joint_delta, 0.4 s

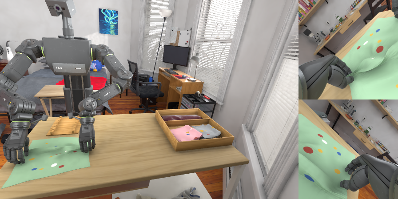R joints 52 19 -63 70 24 -62 50, 645 -91 15, 1 0 -100, 100 0 1, 27, tips 12 20 105, 18 59 107, 3 59 106, -12 55 105, -26 57 95. L joints 64 30 -85 77 36 -55 63, 631 137 12, 1 1 -100, -100 0 -1, 0, tips 13 -34 103, 17 -45 105, 4 -45 104, -11 -42 102, -23 -44 92. Torso joints 728. Base. Camera 1226 243 499, -89 27 -37, 25 96 8

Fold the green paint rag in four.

R504509504533499474505533t500483499i500517498m500515499r501520498l503521496 L499499499498498498501500t505466478i499522489m500509495r500502500l500503500 B500500500
